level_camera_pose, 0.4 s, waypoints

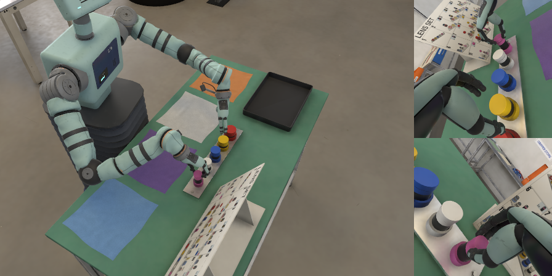R -34 1028 710, 4 100 -1, 95 -4 -31, 22, tips 14 21 104, 18 54 105, 3 59 105. L 57 981 913, 0 100 0, -13 0 99, 58, tips 13 -4 104, 18 -75 106, 3 -75 105. Base. Camera 1103, 0 76 65, 100 0 0
R492757428504600499595496469022t500500500i500500500m500500500 L514745478500600500487500599058t500500500i500500500m500500500 B500500500

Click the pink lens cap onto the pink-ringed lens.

R492758428504600499595496469007t501519494i500490497m500491497
